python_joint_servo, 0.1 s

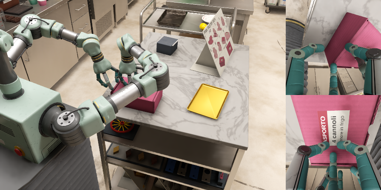R joints 103 31 -95 93 -116 109 49, 532 -150 94, 5 0 -100, -93 38 -4, 22, tips 0 -19 147, 17 8 147, -17 9 147. L joints 112 13 -112 95 -82 60 35, 494 -61 86, 6 -36 -93, 92 -33 19, 56, tips 0 38 146, 28 -16 146, -33 -19 145. Torso joints 248. Base. Camera -371 -708 867, 69 37 -62, 47 -88 0
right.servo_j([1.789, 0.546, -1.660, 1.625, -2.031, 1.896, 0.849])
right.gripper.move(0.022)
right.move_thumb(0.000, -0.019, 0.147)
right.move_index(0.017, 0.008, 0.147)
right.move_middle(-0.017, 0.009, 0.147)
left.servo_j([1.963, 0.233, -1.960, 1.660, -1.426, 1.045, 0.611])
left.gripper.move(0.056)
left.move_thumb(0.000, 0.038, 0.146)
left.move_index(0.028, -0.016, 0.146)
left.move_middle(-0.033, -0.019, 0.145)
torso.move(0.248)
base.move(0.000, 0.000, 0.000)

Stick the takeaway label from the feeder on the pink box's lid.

right.servo_j([1.785, 0.546, -1.659, 1.621, -2.027, 1.893, 0.845])
right.gripper.move(0.024)
right.move_thumb(0.000, -0.020, 0.148)
right.move_index(0.017, 0.012, 0.148)
right.move_middle(-0.017, 0.010, 0.147)
left.servo_j([1.955, 0.215, -1.973, 1.646, -1.428, 1.057, 0.604])
left.gripper.move(0.054)
left.move_thumb(0.000, 0.036, 0.146)
left.move_index(0.029, -0.017, 0.145)
left.move_middle(-0.030, -0.018, 0.146)
